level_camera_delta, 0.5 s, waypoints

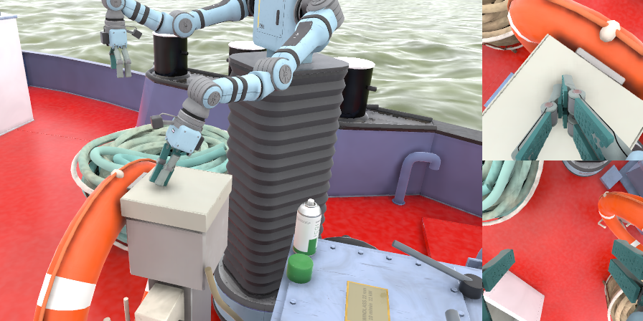R -401 355 1418, 0 100 0, 50 0 -87, 120. L -171 472 885, -44 88 -18, -37 0 93, 0. Camera 715, 2 43 90, 100 -5 0

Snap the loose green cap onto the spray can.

R500500499500500500501 L558467492503470499513
